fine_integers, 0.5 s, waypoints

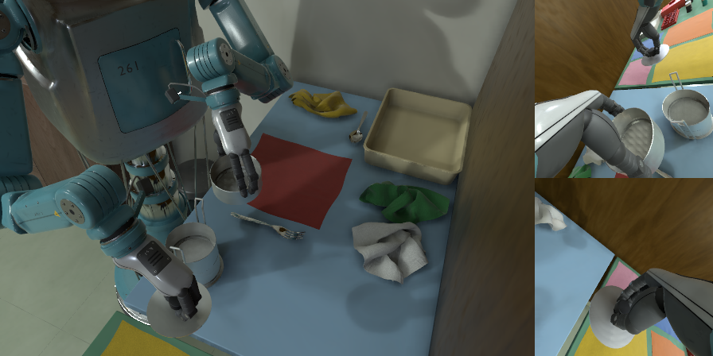R 551 -257 982, 0 0 -100, 98 17 0, 16, tips 15 30 124, 20 63 125, 4 60 125. L 421 -16 1014, 0 0 -100, -96 29 0, 96, tips 15 13 122, 21 -101 126, 4 -100 126. Base. Camera 889 -395 1582, -50 51 -70, 71 70 0
55133,-25739,98153,-20176,-24057,61,1564,1524,3047,12390,2042,6262,12468,407,5960,12491,42134,-1597,101403,-18754,25183,56,9600,1484,1339,12231,2062,-10118,12556,421,-10020,12554,0,0,0

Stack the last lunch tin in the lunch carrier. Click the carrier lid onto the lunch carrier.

55136,-25734,98222,-20172,-24059,43,98,1575,4742,11878,1995,5197,12105,391,5478,12288,41703,-14110,101658,-20207,24073,7,8427,1491,-635,12612,1979,-9610,12660,479,-9217,12556,0,5,0
